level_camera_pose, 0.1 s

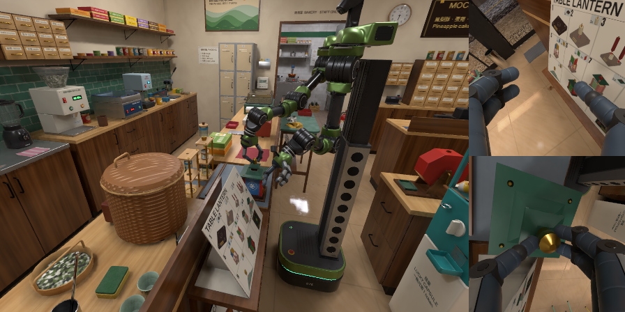R 115 505 1038, 29 96 4, 95 -30 12, 18, tips 0 -18 145, 12 17 146, -12 17 146. L 156 450 729, -45 44 -78, -61 49 62, 65, tips 0 41 145, 12 -40 146, -12 -40 146. Base. Camera 1611, 1 42 91, 100 -1 0
R529626509529596504595470512018t500500500i500500500m500500500 L539613432455544422439549562065t500500500i500500500m500500500 B500500500

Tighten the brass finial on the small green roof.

R529626510525596486584471454003t500510496i500492497m500493497 L539613432455544422439549562064
